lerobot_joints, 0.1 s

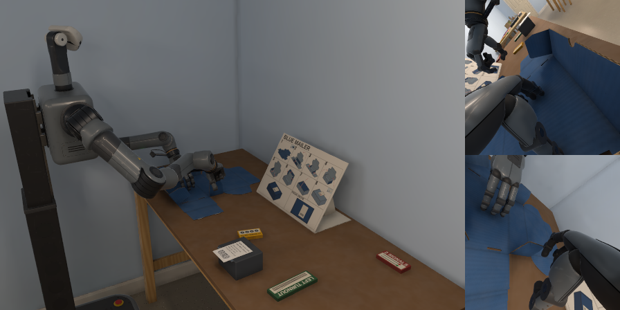R joints 30 46 -52 99 43 -36 -6, 604 -103 886, 28 -1 -96, 54 83 14, 29, tips 17 15 108, 27 77 109, 6 44 75, -13 40 67. L joints 10 21 -20 96 54 -73 -65, 511 122 816, 13 -1 -99, -11 99 -3, 96, tips 17 13 121, 29 -102 124, 6 -107 124, -18 -107 121. Torso joints 742. Base. Camera -111 -1750 1759, 40 83 -38, 90 -44 -2
{"right_j1.pos": 30.3, "right_j2.pos": 45.7, "right_j3.pos": -52.5, "right_j4.pos": 98.8, "right_j5.pos": 42.8, "right_j6.pos": -36.1, "right_j7.pos": -6.0, "right_grip.pos": 30, "right_thumb_x.pos": 17.0, "right_thumb_y.pos": 15.2, "right_thumb_z.pos": 107.8, "right_index_x.pos": 26.8, "right_index_y.pos": 77.3, "right_index_z.pos": 109.1, "right_middle_x.pos": 5.6, "right_middle_y.pos": 43.7, "right_middle_z.pos": 74.8, "right_ring_x.pos": -13.1, "right_ring_y.pos": 40.5, "right_ring_z.pos": 66.7, "left_j1.pos": 10.3, "left_j2.pos": 20.7, "left_j3.pos": -20.2, "left_j4.pos": 95.5, "left_j5.pos": 53.8, "left_j6.pos": -72.6, "left_j7.pos": -64.7, "left_grip.pos": 100, "left_thumb_x.pos": 17.0, "left_thumb_y.pos": 12.7, "left_thumb_z.pos": 121.0, "left_index_x.pos": 28.6, "left_index_y.pos": -101.9, "left_index_z.pos": 124.5, "left_middle_x.pos": 5.6, "left_middle_y.pos": -107.5, "left_middle_z.pos": 124.3, "left_ring_x.pos": -18.0, "left_ring_y.pos": -106.8, "left_ring_z.pos": 120.7, "t1.pos": 742.4, "forward.pos": 0.0, "left.pos": 0.0, "turn_left.pos": 0.0}

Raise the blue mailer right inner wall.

{"right_j1.pos": 25.5, "right_j2.pos": 51.2, "right_j3.pos": -51.8, "right_j4.pos": 101.9, "right_j5.pos": 44.6, "right_j6.pos": -32.0, "right_j7.pos": -8.3, "right_grip.pos": 30, "right_thumb_x.pos": 17.1, "right_thumb_y.pos": 15.1, "right_thumb_z.pos": 107.8, "right_index_x.pos": 27.2, "right_index_y.pos": 77.4, "right_index_z.pos": 109.1, "right_middle_x.pos": 5.6, "right_middle_y.pos": 43.7, "right_middle_z.pos": 74.9, "right_ring_x.pos": -13.1, "right_ring_y.pos": 40.5, "right_ring_z.pos": 66.0, "left_j1.pos": 10.6, "left_j2.pos": 20.3, "left_j3.pos": -21.4, "left_j4.pos": 93.0, "left_j5.pos": 52.3, "left_j6.pos": -71.4, "left_j7.pos": -65.0, "left_grip.pos": 89, "left_thumb_x.pos": 19.1, "left_thumb_y.pos": 7.4, "left_thumb_z.pos": 122.2, "left_index_x.pos": 27.7, "left_index_y.pos": -90.3, "left_index_z.pos": 127.1, "left_middle_x.pos": 5.6, "left_middle_y.pos": -107.8, "left_middle_z.pos": 124.4, "left_ring_x.pos": -18.1, "left_ring_y.pos": -106.5, "left_ring_z.pos": 120.7, "t1.pos": 741.3, "forward.pos": 0.0, "left.pos": 0.0, "turn_left.pos": 0.0}
